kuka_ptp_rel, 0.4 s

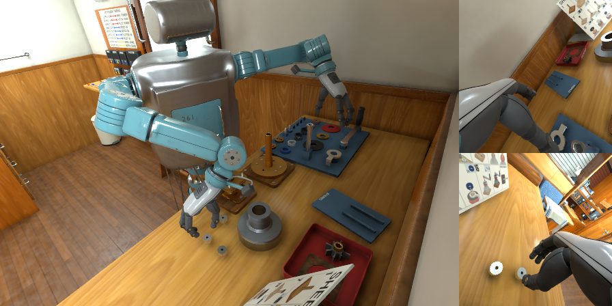R joints 107 7 -120 74 -87 100 -22, 531 -149 903, 0 0 -100, -9 -100 0, 34, tips 15 22 124, 24 71 125, 6 71 125. L joints 121 86 -98 128 75 -73 45, 444 357 1052, 0 0 -100, -100 0 0, 96, tips 15 12 123, 24 -106 124, 6 -106 125. Torso joints 277. Base. Camera 959 -231 1397, -78 33 -54, 44 89 -9

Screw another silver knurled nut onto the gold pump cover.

R: PTP_REL {A1 -0.61, A2 -0.17, A3 -0.24, A4 -0.27, A5 -0.30, A6 -0.44, A7 0.16}
R: GRIP(33.9)
